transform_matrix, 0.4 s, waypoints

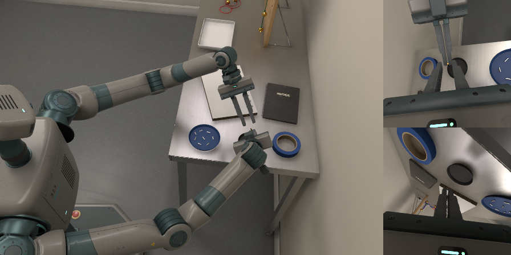R 759 288 90, 18 77 -62, -91 -12 -41, 4. L 739 317 132, 38 -55 -74, -91 -10 -39, 26. Camera 514 -460 1155, 1 59 -81, 100 0 1
right matrix: 0.383 -0.907 0.177 0.759 -0.630 -0.116 0.768 0.288 -0.676 -0.405 -0.615 0.090; gripper: 0.004
left matrix: -0.144 -0.915 0.378 0.739 -0.828 -0.099 -0.552 0.317 0.542 -0.392 -0.743 0.132; gripper: 0.026

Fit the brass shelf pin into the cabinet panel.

right matrix: 0.364 -0.913 0.181 0.759 -0.633 -0.100 0.768 0.289 -0.684 -0.394 -0.614 0.090; gripper: 0.000
left matrix: -0.138 -0.914 0.381 0.740 -0.829 -0.104 -0.550 0.316 0.543 -0.392 -0.743 0.131
